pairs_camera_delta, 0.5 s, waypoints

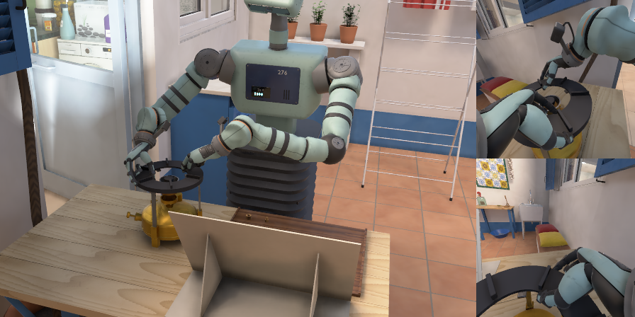R -270 62 1388, 37 92 -15, -80 23 -55, 26, tips 15 12 105, 14 63 105, 5 38 53. L -141 28 1467, -37 54 76, 80 -23 55, 24, tips 14 -14 104, 13 -63 105, 5 -38 53. Base. Camera 805, 3 -92 -39

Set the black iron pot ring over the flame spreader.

R: position x=+0 y=+2 z=+1 rotation rx=+0.1 ry=+0.1 rz=-0.1 grip=-6 thumb thumb_x=+1 thumb_y=-1 thumb_z=+0 index index_x=+1 index_y=+0 index_z=+0 middle middle_x=+0 middle_y=+0 middle_z=+0 | L: position x=+1 y=+0 z=-1 rotation rx=-0.1 ry=+0.0 rz=+0.0 grip=-4 thumb thumb_x=+0 thumb_y=+1 thumb_z=+0 index index_x=+0 index_y=-1 index_z=+0 middle middle_x=+0 middle_y=+0 middle_z=+0 | base forward=+0 left=+0 turn_left=+0.0
